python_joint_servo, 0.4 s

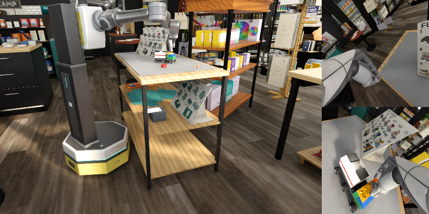R joints 31 93 -39 120 100 -42 -17, 541 -408 943, 2 0 -100, 67 74 1, 2, tips 18 37 121, 19 63 122, 7 49 67, -11 46 60. L joints 107 80 -88 136 77 -93 111, 558 276 1150, 0 1 -100, -82 -57 0, 0, tips 17 -40 134, 17 -61 135, 7 -47 80, -11 -43 71. Torso joints 699. Base. Camera -815 -1491 1167, 69 61 -38, 66 -75 -2
right.servo_j([0.539, 1.632, -0.681, 2.091, 1.739, -0.737, -0.293])
right.gripper.move(0.002)
right.move_thumb(0.018, 0.037, 0.121)
right.move_index(0.019, 0.063, 0.122)
right.move_middle(0.007, 0.049, 0.067)
right.move_ring(-0.011, 0.046, 0.060)
left.servo_j([1.861, 1.393, -1.536, 2.370, 1.349, -1.625, 1.945])
left.gripper.move(0.000)
left.move_thumb(0.017, -0.040, 0.134)
left.move_index(0.017, -0.061, 0.135)
left.move_middle(0.007, -0.047, 0.080)
left.move_ring(-0.011, -0.043, 0.071)
torso.move(0.699)
base.move(0.000, 0.000, 0.000)

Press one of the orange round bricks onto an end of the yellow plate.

right.servo_j([0.540, 1.635, -0.678, 2.093, 1.744, -0.740, -0.293])
right.gripper.move(0.006)
right.move_thumb(0.017, 0.035, 0.121)
right.move_index(0.019, 0.065, 0.123)
left.servo_j([1.863, 1.394, -1.535, 2.372, 1.350, -1.626, 1.945])
left.move_middle(0.007, -0.048, 0.080)
